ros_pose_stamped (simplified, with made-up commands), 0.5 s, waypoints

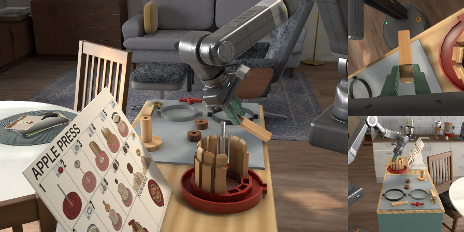R 241 481 152, -25 -46 -85, -13 89 -45, 23. Base. Camera -258 1418 561, 56 -74 -36, -80 -60 -1
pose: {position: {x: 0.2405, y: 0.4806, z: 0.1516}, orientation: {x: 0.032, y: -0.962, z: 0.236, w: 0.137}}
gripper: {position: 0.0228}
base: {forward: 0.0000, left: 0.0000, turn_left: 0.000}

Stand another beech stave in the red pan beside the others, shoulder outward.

pose: {position: {x: 0.1452, y: 0.5882, z: 0.1888}, orientation: {x: -0.112, y: -0.966, z: 0.213, w: -0.098}}
gripper: {position: 0.0000}
base: {forward: 0.0000, left: -0.0002, turn_left: 0.000}
